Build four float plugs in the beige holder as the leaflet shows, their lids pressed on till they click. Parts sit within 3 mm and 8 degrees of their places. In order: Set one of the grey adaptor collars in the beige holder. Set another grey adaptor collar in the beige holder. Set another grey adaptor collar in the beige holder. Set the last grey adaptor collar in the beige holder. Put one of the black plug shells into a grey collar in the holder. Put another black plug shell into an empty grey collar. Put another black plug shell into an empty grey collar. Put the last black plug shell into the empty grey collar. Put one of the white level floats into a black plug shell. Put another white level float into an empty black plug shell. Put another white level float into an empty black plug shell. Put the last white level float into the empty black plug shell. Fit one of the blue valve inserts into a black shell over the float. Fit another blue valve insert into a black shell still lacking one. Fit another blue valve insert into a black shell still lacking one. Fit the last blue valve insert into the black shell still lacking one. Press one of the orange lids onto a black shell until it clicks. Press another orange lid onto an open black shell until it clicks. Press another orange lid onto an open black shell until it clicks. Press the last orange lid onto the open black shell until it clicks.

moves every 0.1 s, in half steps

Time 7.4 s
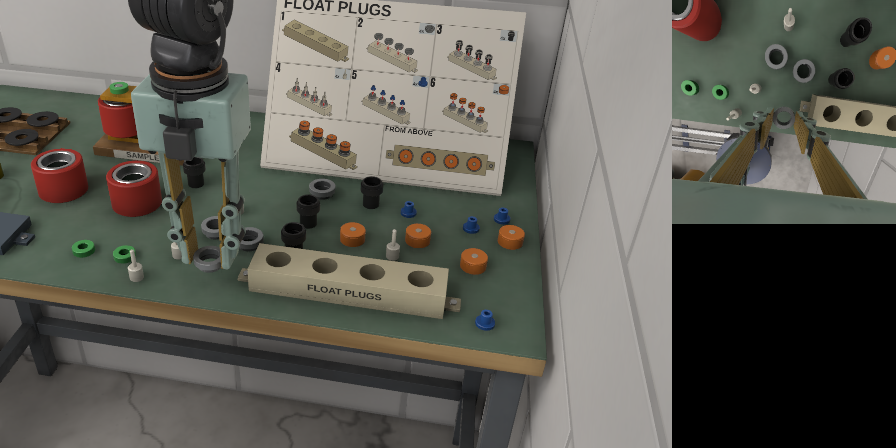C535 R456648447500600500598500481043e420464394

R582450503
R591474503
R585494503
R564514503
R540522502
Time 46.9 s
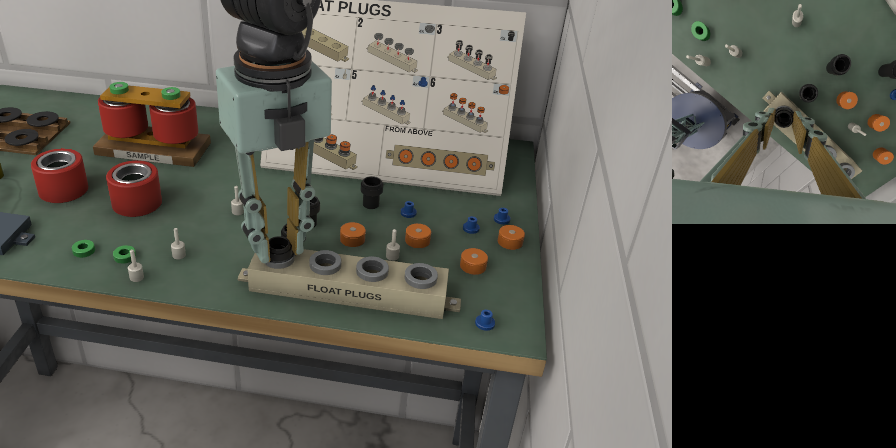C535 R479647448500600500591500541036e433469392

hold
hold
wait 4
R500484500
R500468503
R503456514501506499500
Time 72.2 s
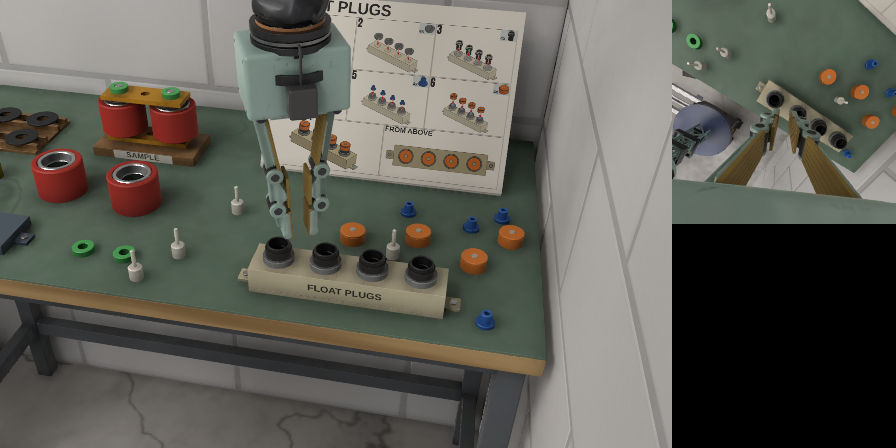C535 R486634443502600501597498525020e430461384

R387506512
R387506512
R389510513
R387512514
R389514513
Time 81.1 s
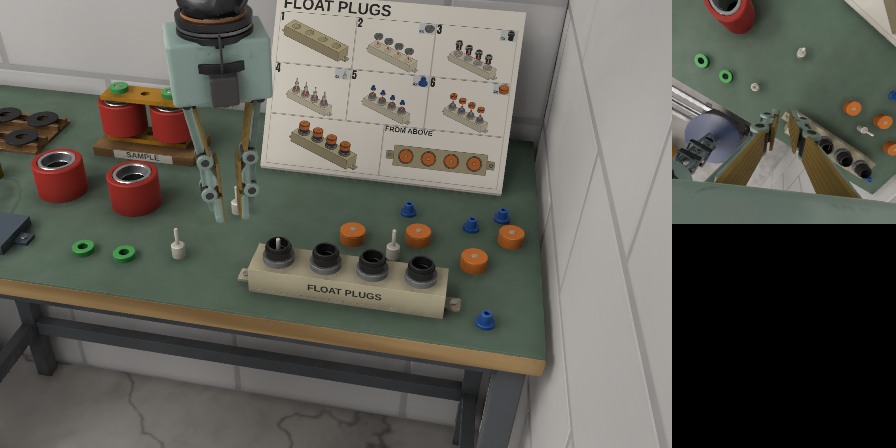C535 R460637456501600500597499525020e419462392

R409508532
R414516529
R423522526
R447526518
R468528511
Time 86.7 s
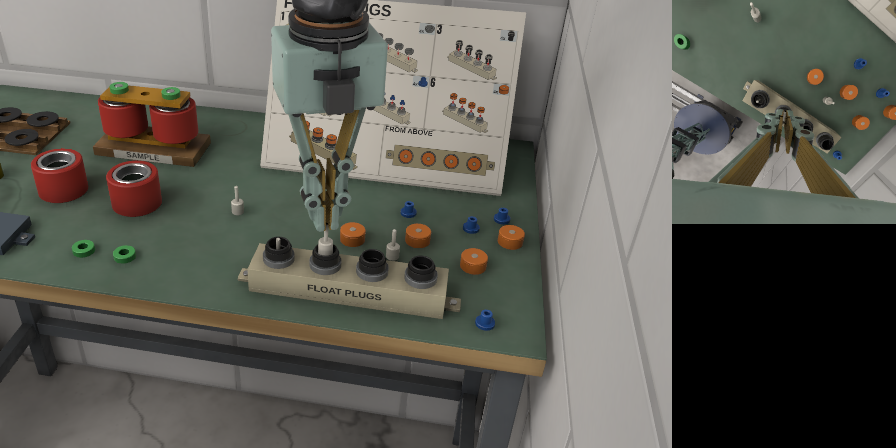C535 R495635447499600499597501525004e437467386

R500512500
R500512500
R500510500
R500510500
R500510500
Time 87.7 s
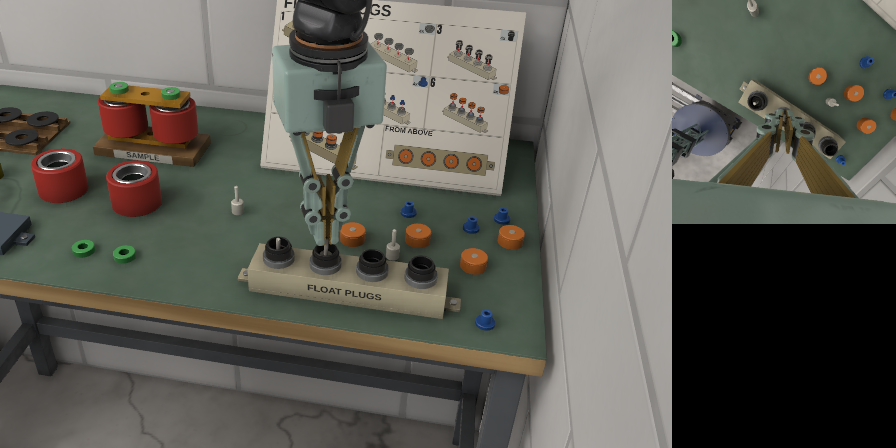C535 R495641447499600499597501525004e439470388

R500510500
R500512500
R500510500
R500506500
R500502500500500500510
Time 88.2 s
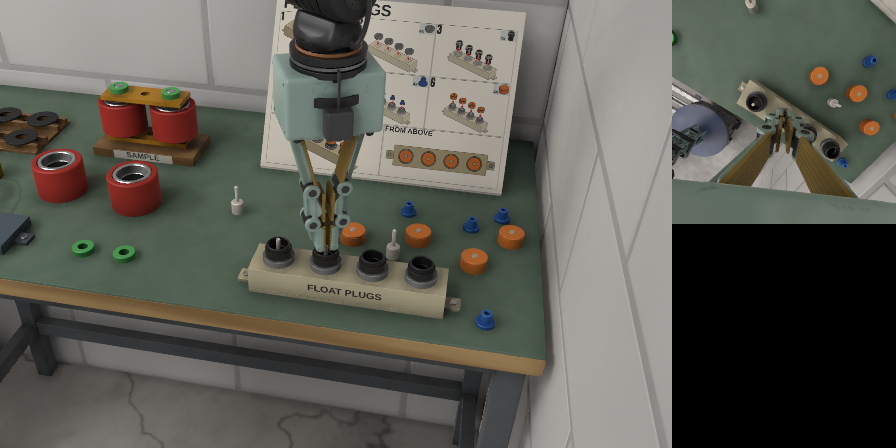C535 R495643447499600499597501525004e440472389

R500500500500500500509
hold
hold
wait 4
R497486503501500499500
R493472507501500499505
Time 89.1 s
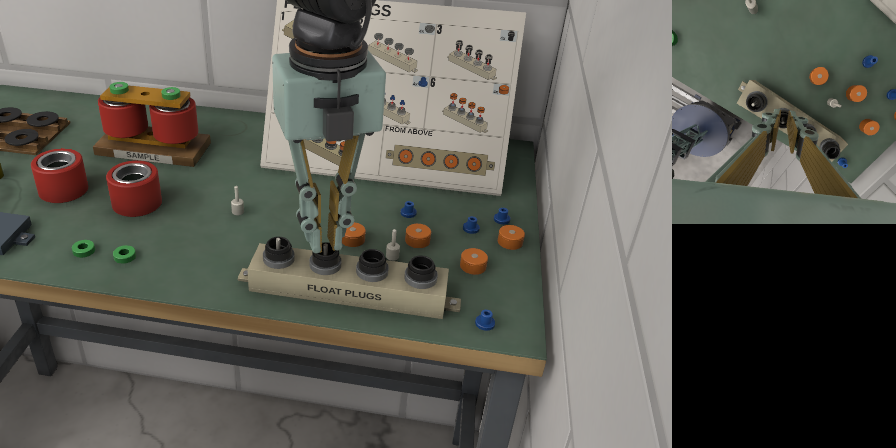C535 R495642447500600500597500525015e440471388

R477466528
R460474551
R448484566
R444490568
R445496569
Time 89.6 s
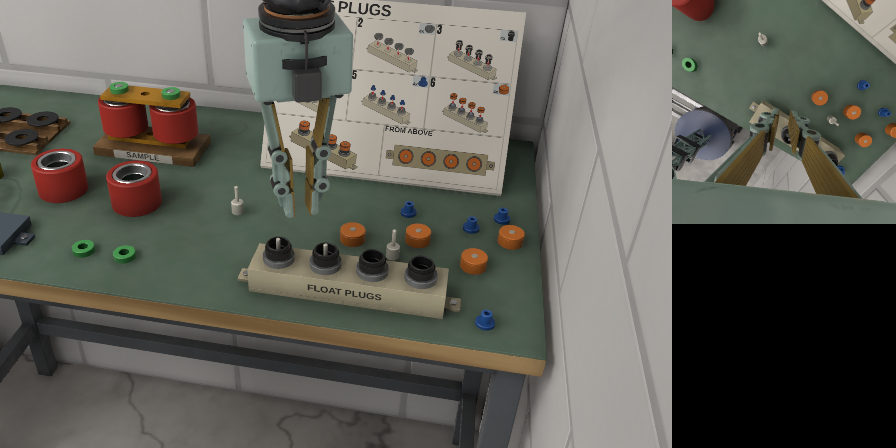C535 R484636459500600500597500525020e431469393

R445500569
R442502569
R444506571
R444510568
R445512569
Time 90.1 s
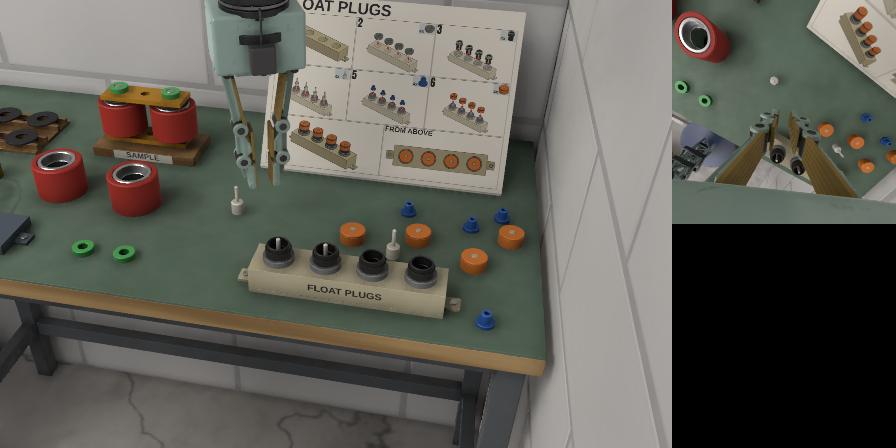C535 R470637478501600499597500525020e423474404

R445518567
R451522561
R464526543
R478528529
R490522513
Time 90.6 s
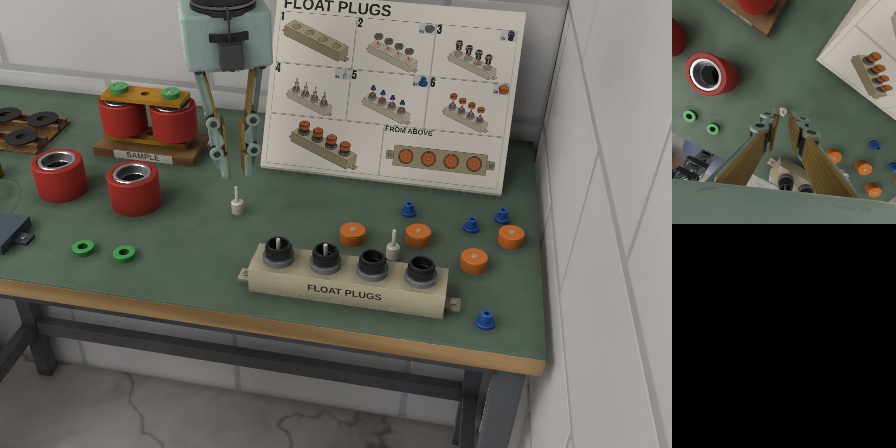C535 R459643491501600499597500525020e418481414

R496512504
R500504500
hold
hold
hold
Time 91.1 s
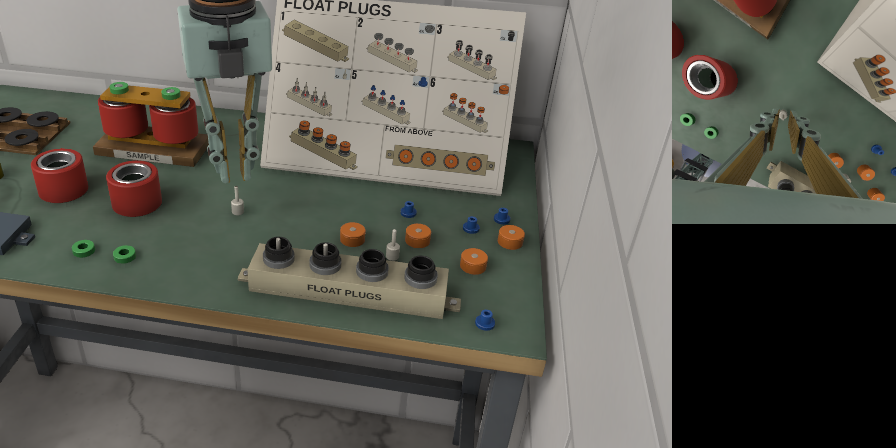C535 R459644492500600500597500525020e418481414

R500508500
R500518500
R500524500
R500522500
R500514500
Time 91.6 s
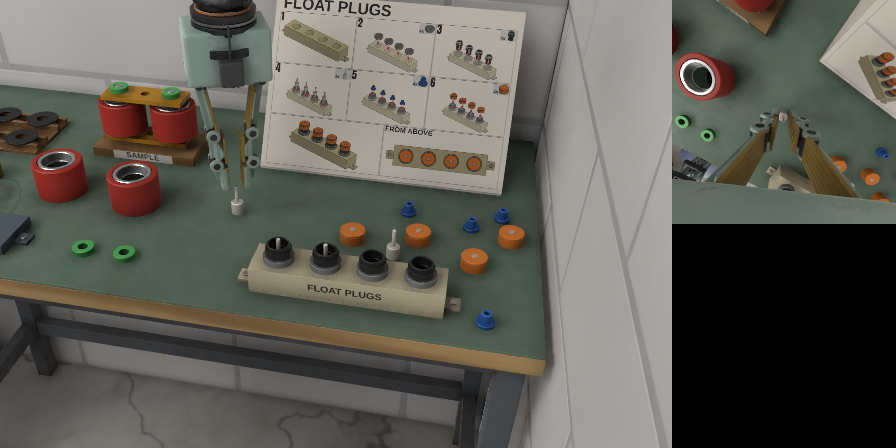C535 R459648492500600500597500525020e419484416

R500508500
hold
hold
R500500500500500500480
hold
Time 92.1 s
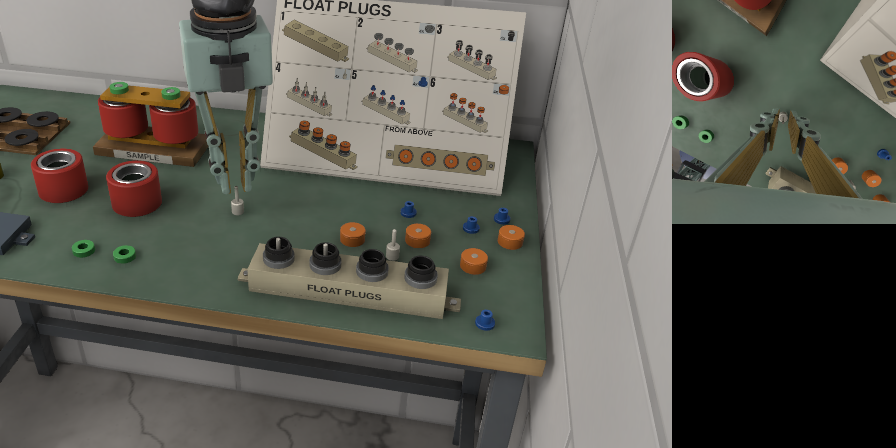C535 R459649492500600500597500525017e419484416

hold
hold
hold
hold
R501498499
R504488496
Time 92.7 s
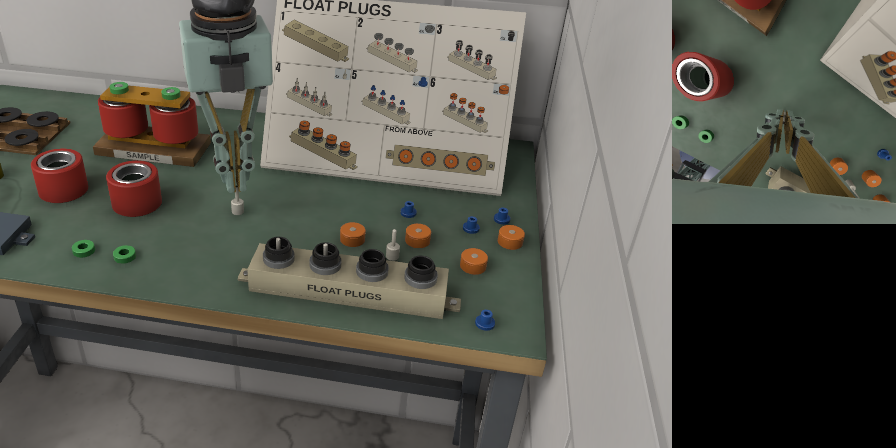C535 R459649492500600500597500525004e419484416

R510476490
R525466477
R543464461
R558464448
R565462440
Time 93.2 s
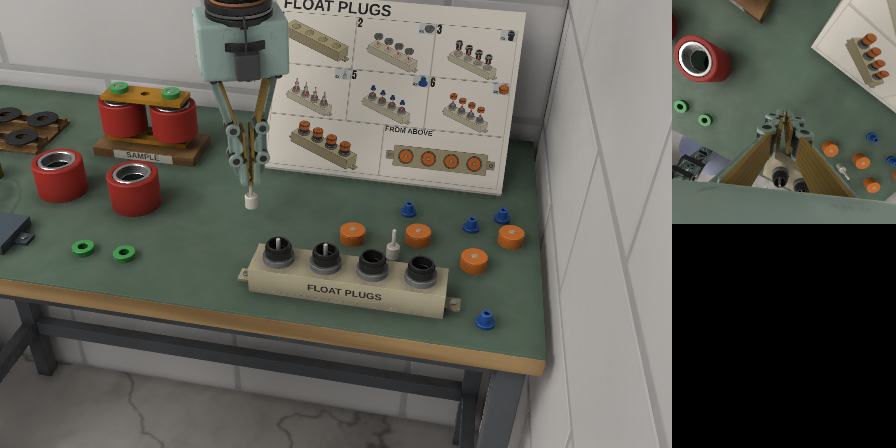C535 R467641484500600501597500525004e422478409

R569466436
R570470434
R569472436
R569474436
R570474434
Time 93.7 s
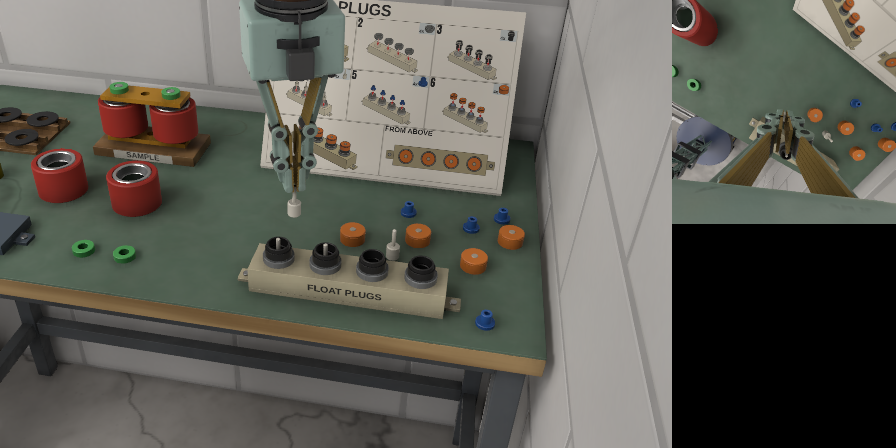C535 R485633467499600501597500525004e431471396

R572478433
R572482433
R570484434
R568488437
R562496443
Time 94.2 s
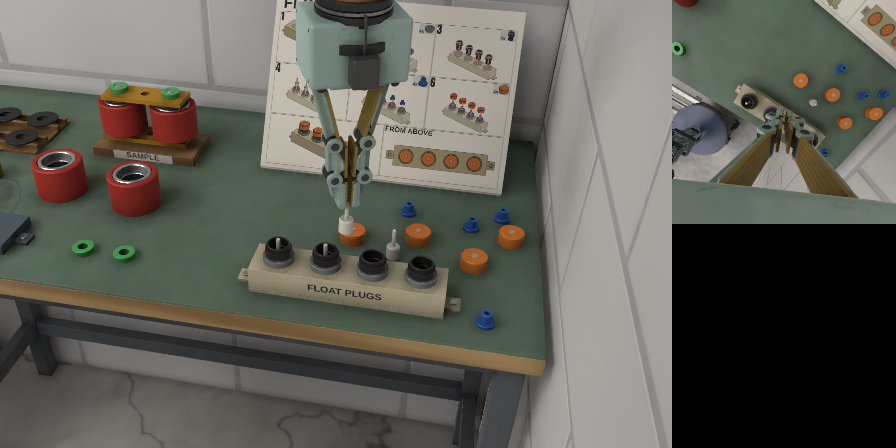C535 R501629451499600501597500525004e440469384

R547508456
R529516472
R514516488
R504510496
R500506500
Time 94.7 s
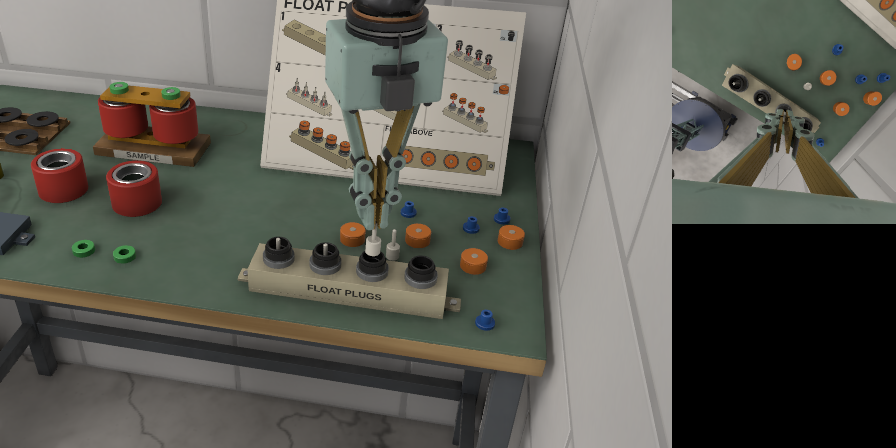C535 R510631443500600500597500525004e445470382

hold
hold
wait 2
R500502500
R501506501
R501510501
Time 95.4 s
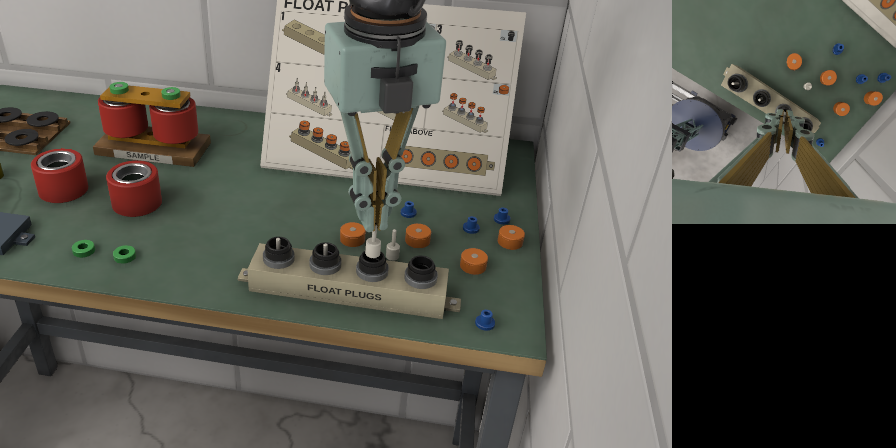C535 R510632443500600500597500525004e445471382

R501512501
R500510500
R500510500
R500510500
R500510500
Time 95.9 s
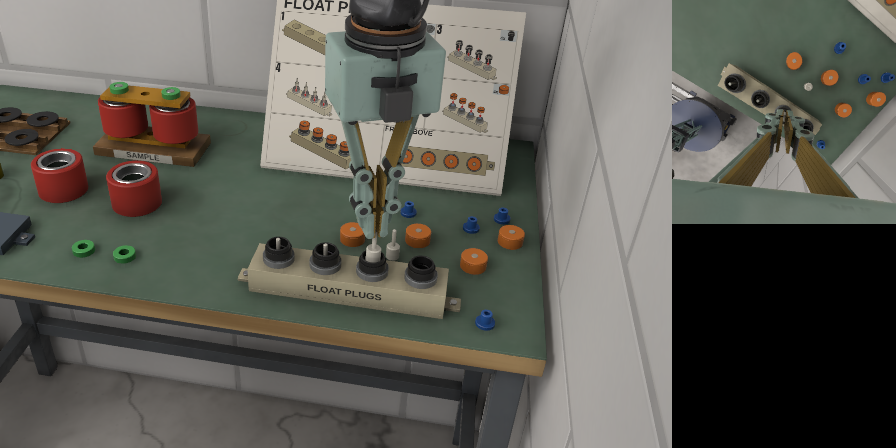C535 R511635443500600500597500525004e446472383

R500510500
R500510500
R500512500
R500512500
R500510500
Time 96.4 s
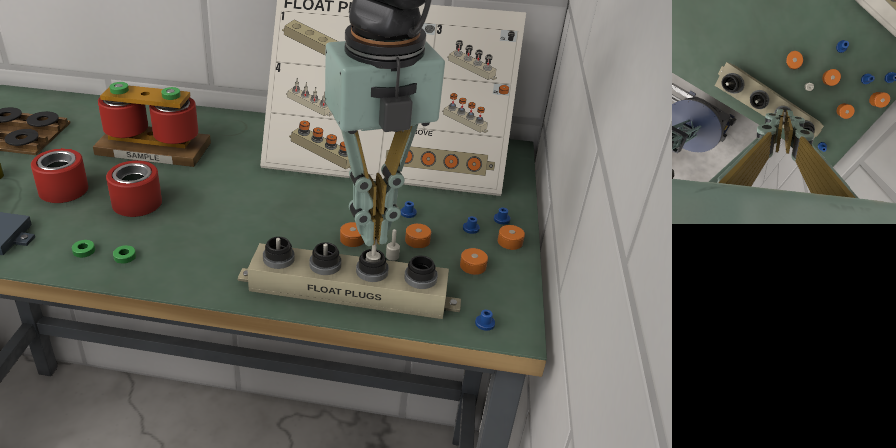C535 R511638443500600500597500525004e447474384

R500510500
R500510500
R500512500
R500512500
R500512500
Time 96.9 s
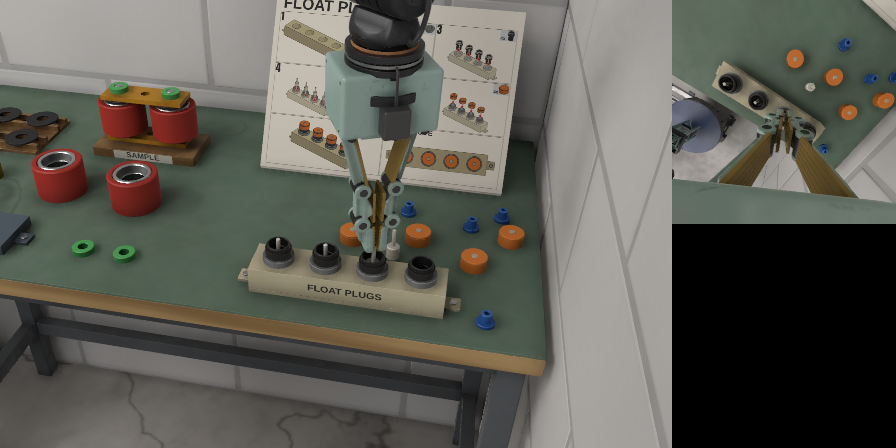C535 R511641443500600500597500525004e448475385

R500510500
R500508500
R500506500
R500506500500500500510
R500502500500500500509
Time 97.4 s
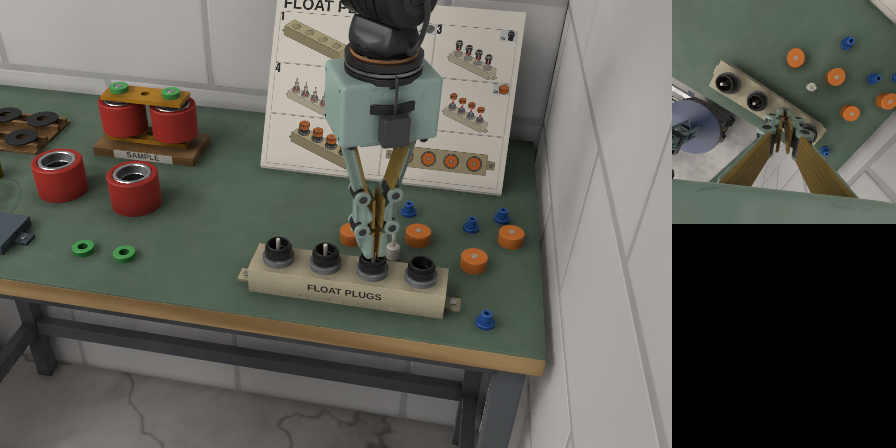C535 R511643443500600500597500525004e449476386

hold
hold
hold
hold
R502486504
R503474511500500500505
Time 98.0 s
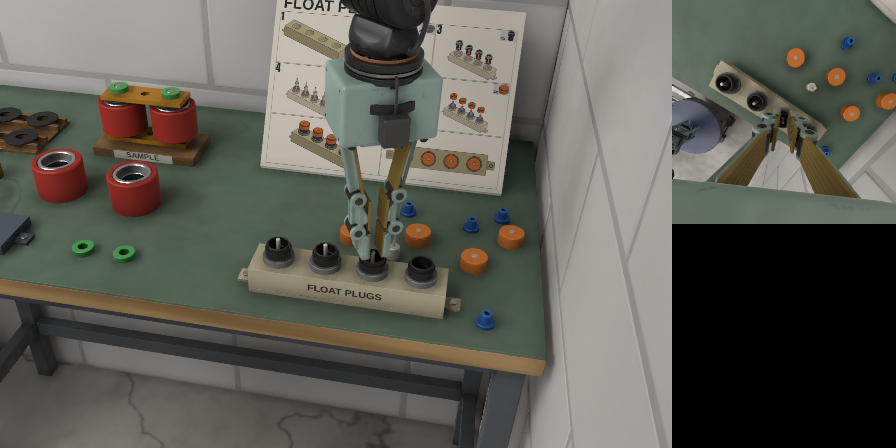C535 R511642443500600500597500525015e448476386

R509476528
R518490545
R523502555
R524504556
R523510555
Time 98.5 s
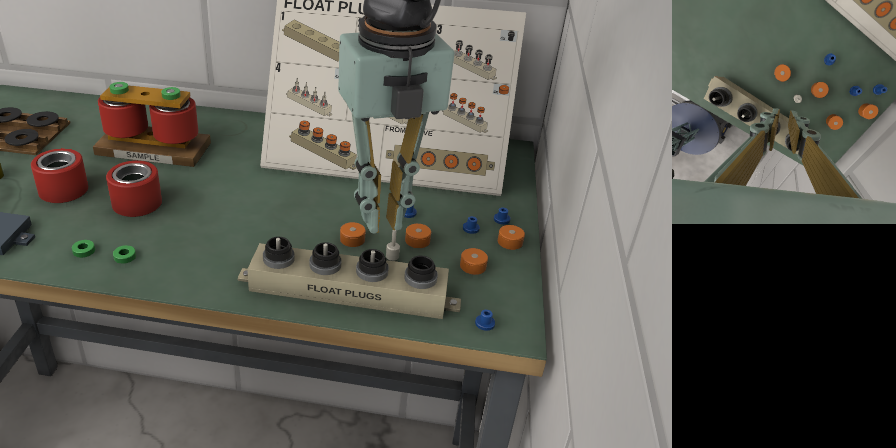C535 R515639454499600499597501525020e450481391

R523514552
R518520542
R514522532
R508522518
R502512507
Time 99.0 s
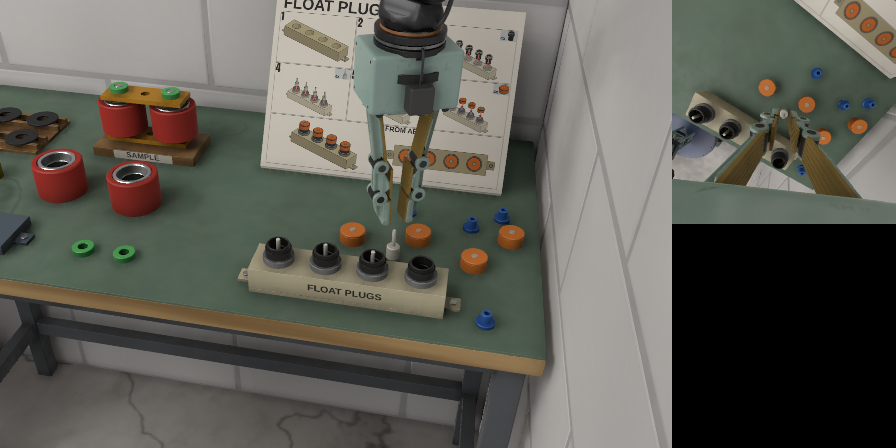C535 R519643464499600499597501525020e453490397

hold
R500502500
hold
hold
R499508499
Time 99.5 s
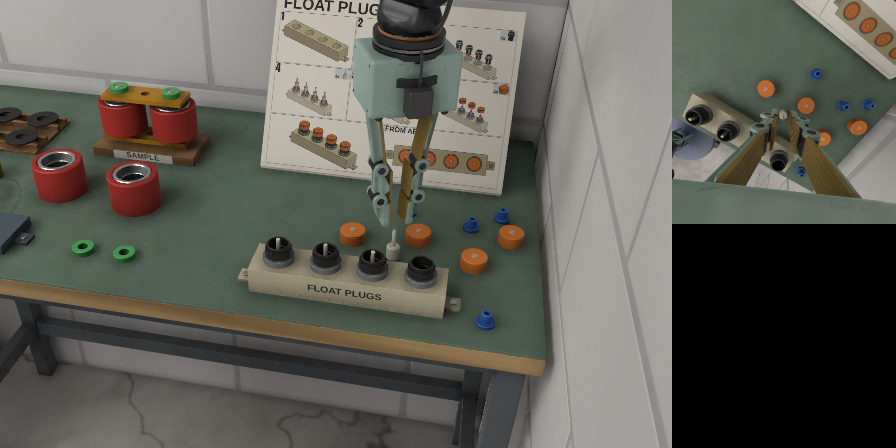C535 R520644464500600500597500525020e453490397

R499518499
R500524500
R500520500
R500514500
R500508500
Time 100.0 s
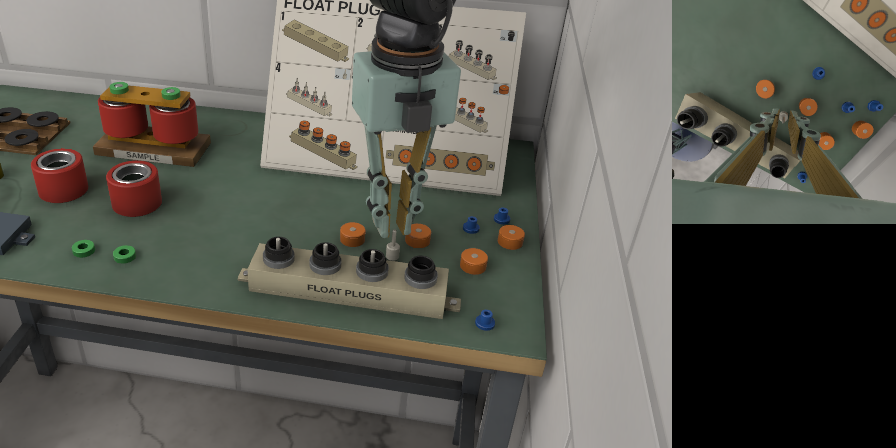C535 R519649464500600500597500525020e454492398

R500504500
hold
R500500500500500500480
hold
hold
hold
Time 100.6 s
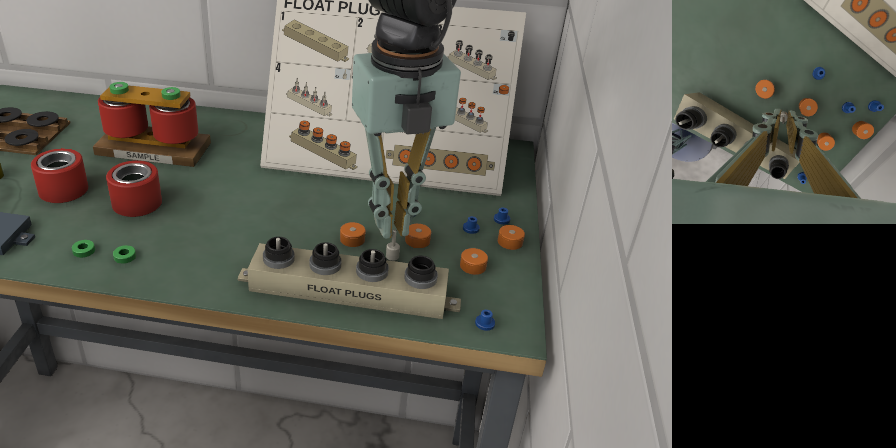C535 R519649464500600500597500525014e454492398

hold
hold
R501492499
R501480499
R504462490
